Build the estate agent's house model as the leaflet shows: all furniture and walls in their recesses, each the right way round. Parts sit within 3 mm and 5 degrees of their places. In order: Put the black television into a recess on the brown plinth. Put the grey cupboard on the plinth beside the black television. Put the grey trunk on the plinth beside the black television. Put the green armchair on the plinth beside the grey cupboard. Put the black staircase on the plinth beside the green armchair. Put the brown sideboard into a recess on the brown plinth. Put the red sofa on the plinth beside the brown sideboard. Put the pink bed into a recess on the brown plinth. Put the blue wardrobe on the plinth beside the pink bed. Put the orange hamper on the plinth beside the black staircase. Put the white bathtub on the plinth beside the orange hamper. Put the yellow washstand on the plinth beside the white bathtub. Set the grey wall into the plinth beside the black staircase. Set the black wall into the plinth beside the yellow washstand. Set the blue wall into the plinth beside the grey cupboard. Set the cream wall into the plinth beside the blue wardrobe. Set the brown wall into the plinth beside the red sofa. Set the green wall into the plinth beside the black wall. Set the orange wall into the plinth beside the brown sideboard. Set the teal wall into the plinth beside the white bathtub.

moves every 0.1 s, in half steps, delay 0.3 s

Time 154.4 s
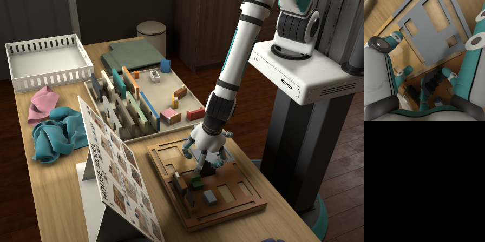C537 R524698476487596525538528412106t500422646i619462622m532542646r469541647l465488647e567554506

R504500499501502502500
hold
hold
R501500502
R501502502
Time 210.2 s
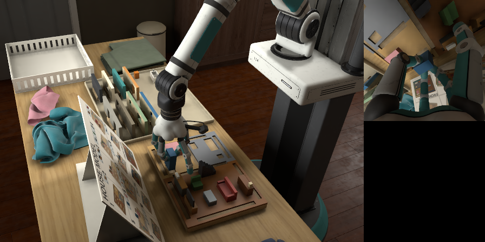C537 R499691469500600500408500462020t500481647i589471645m510514646r489514646l410471645e555555516

hold
R500502500502500496500
R500508500504500492500
R500508500504502492500
R500506500503502495500
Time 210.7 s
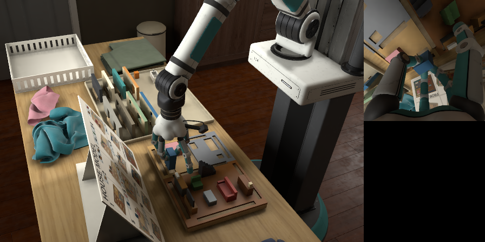C537 R499691469500600500408500462020t500481646i589471645m510514646r490514646l410471645e554556515

R501502502502500496500
hold
hold
hold
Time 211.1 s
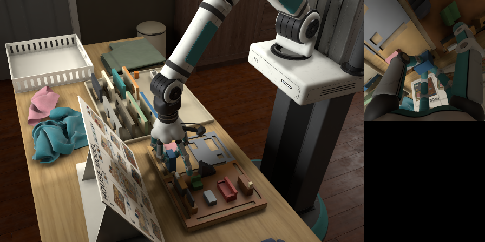C537 R499693469506600503407507463020t500481646i589471645m510514646r490514646l410471645e552559514

R500500503
hold
R501500502
hold
hold
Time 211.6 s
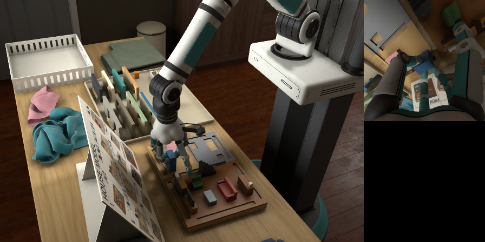C537 R499693469506600503408507463020t500481646i589471645m510514646r489514646l410471645e552559514

hold
R501500504
R502500506501500502500
Rm502492498r498492498
R502498503
R502500503
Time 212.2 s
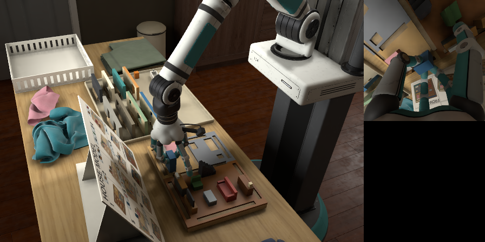C537 R499694469506600504407507463020t500481646i589471645m510514646r489514646l410471645e552559514

R500502503
R500504503
R501506502
R501506502
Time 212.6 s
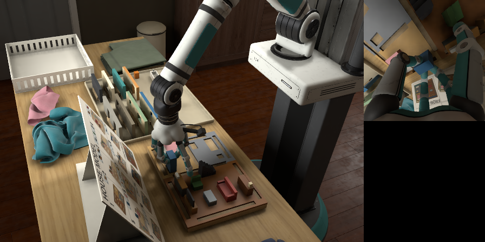C537 R499694469506600504408507463020t500481646i589471645m511514647r489514647l410471645e552559513

hold
R502500503
R502500503
hold
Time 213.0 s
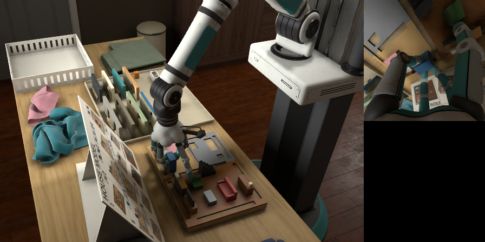C537 R499695469506600504407507463020t500481646i589471645m511514647r489514647l410471645e551560513

hold
Rt500506497m501496498r499496498
R501502502t500500501m500499500r500499500
Rt500499500m500501500r500501500
R502498503m501501500r499501500
Rt500500499r499501500
R500492503t500499499i502500499m502501500r498501500l499500499
